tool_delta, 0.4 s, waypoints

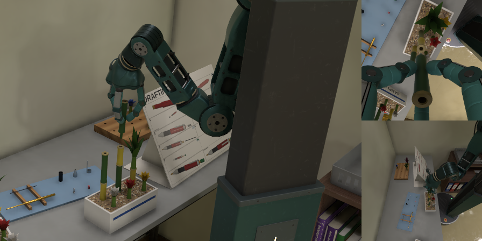R -86 688 1429, 0 100 0, 69 0 -73, 13, tips 0 -16 151, 13 8 152, -12 7 151. Base. Camera 988, 4 43 90, 100 -10 0

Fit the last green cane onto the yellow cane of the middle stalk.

R501500512499500501487t500506497i494496497m508496496 B500500500
